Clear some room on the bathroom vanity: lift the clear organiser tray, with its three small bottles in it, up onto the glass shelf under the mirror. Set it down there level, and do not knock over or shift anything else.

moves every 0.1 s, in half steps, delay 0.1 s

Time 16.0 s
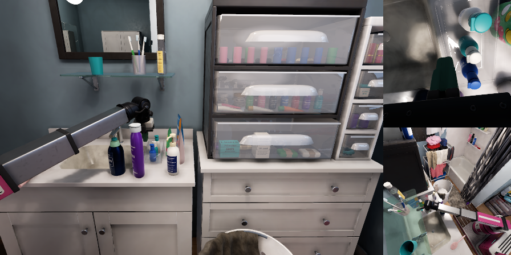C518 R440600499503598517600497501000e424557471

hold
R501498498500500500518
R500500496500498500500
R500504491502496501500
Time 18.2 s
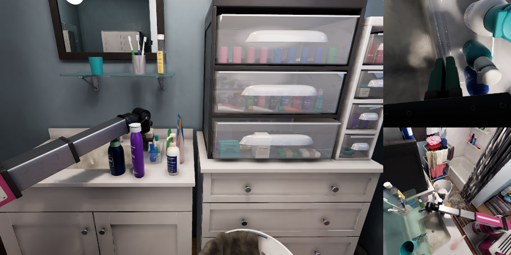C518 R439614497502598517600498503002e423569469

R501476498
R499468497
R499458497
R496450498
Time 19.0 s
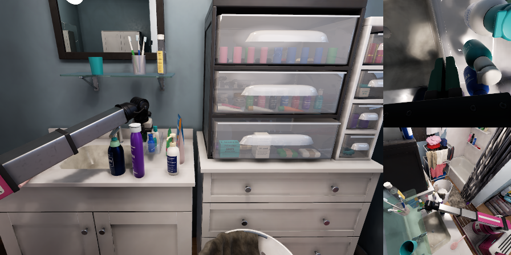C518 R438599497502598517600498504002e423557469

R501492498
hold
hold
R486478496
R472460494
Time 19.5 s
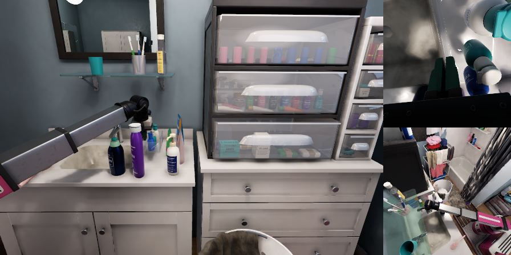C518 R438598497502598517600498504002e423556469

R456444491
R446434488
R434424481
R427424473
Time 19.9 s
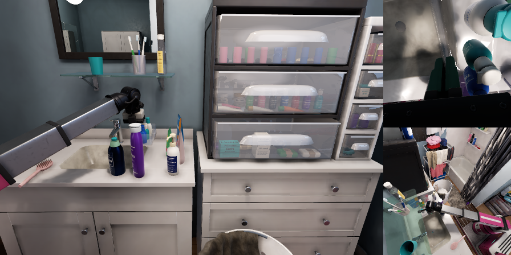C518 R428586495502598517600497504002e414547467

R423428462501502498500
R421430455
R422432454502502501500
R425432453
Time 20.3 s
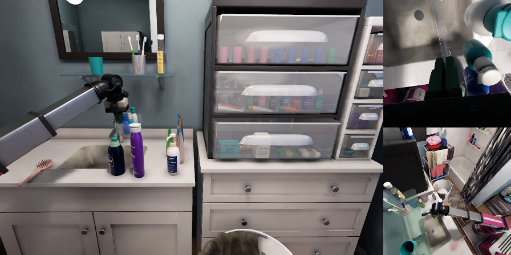C518 R411572487503598517600497503002e399534460

R433422459
R443410465500502500500
R461398475
R476392485
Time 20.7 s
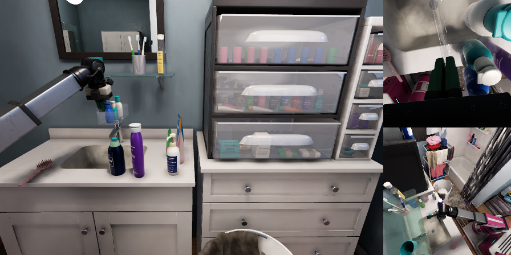C518 R397555479502598518600498501002e386520452

R489388495
R496384498503500499500
R500384500506500496500
R499386502509500495500
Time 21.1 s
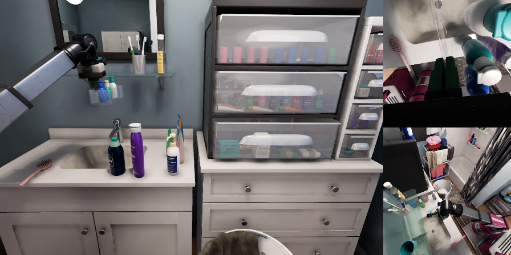C518 R394531478502598519600497501002e383499451

R500386509510500493500
R500390520509500495500
R498412548
R498438576
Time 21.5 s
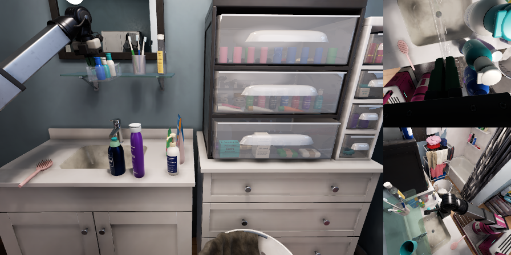C518 R394508482505597525600494501002e381478451

R498464596497500501500
R498484605497500503500
R499496607495500502500
R498500605495500502500
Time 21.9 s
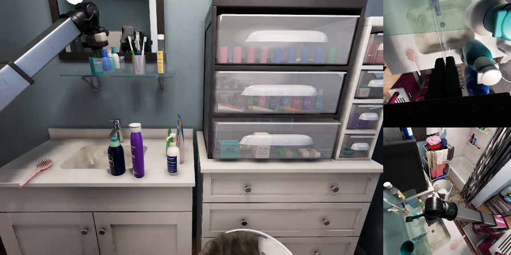C518 R393503503504597522600496501002e382469471

R498502600495500502500
R498506596497498503500
R500506581497500501500
R503506565
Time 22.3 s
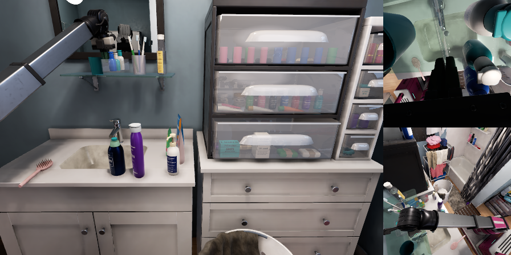C518 R392505525501598518600498501002e383469494

R502504549
R500500533
R501498516
hold
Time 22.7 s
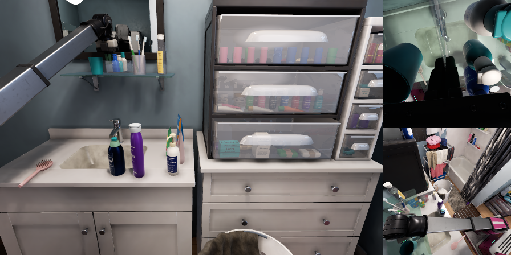C518 R392506535502598518600498501002e383471506

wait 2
R502496496
R502500496
R502502496
R502502496
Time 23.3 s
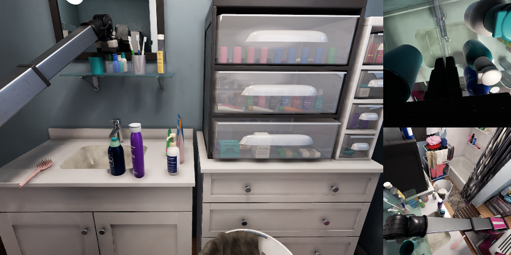C518 R392507535502598518600498501002e383471506

R502500496
R501502498
R501502498
R502494496
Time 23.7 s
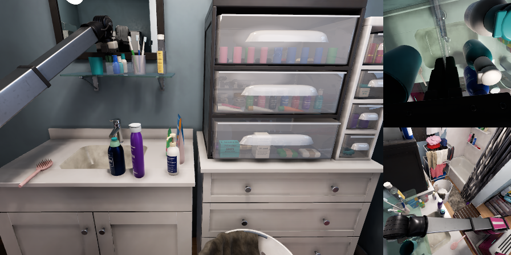C518 R392508535502598518600498501002e383473506

hold
hold
R501496498
hold
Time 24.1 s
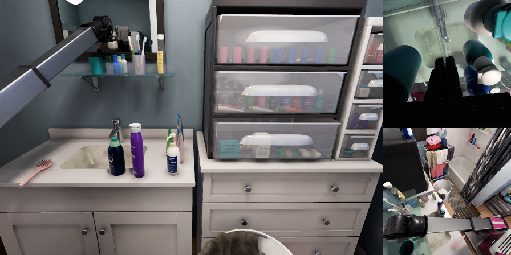C518 R392508535502598518600498501002e383472506

hold
hold
R503498497500500500516
hold
hold
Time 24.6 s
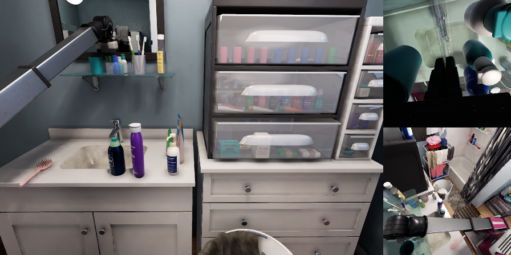C518 R392508535501598517600499501003e383473506

hold
R501494498
R500476496503498499500
R502456492506498501503
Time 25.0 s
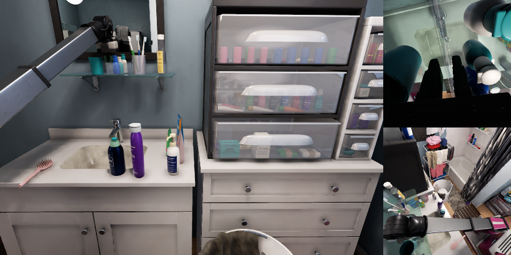C518 R392508535502598517600498501018e383472506

R502438477511500501500
R501432459513500500508
R500446432517500501500
R500466414519500502507
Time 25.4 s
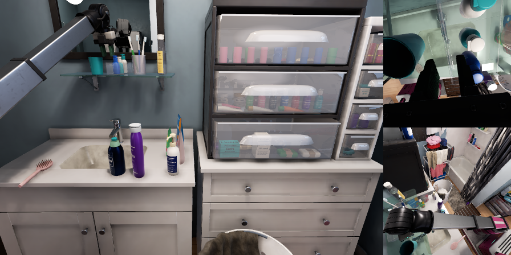C518 R392495529502597526600498502029e383463499

R498478409518500499500
R498482418516500499504
R498484433513498500500
R501488450511500501500
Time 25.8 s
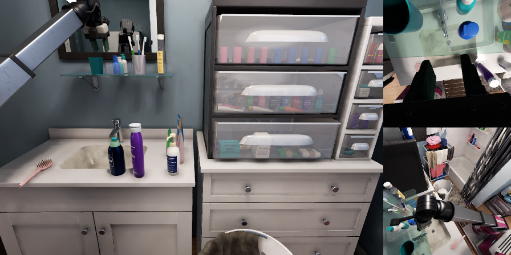C518 R391491511501593538600498501040e382461477

R503492470
R501496487502500501500
hold
hold
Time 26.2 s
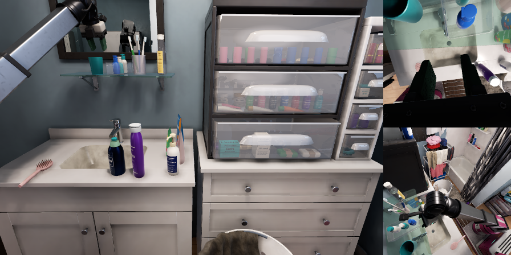C518 R391490506501591541600498502040e382461468

hold
hold
hold
hold
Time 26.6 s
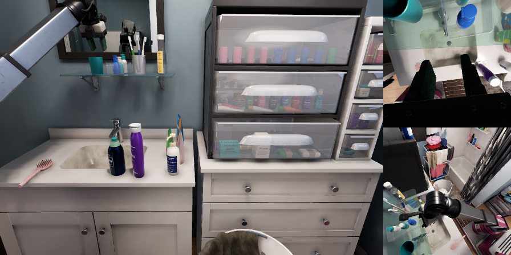C518 R391490507501591541600498502040e382461468

hold
hold
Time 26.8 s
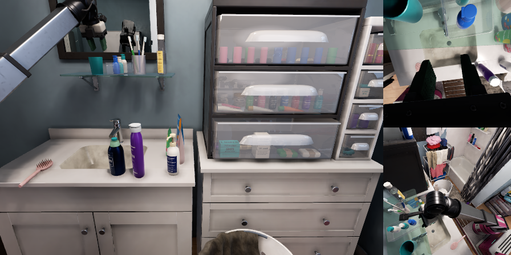C518 R391490507501591541600498502040e382461469

hold
hold
hold
hold
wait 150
done
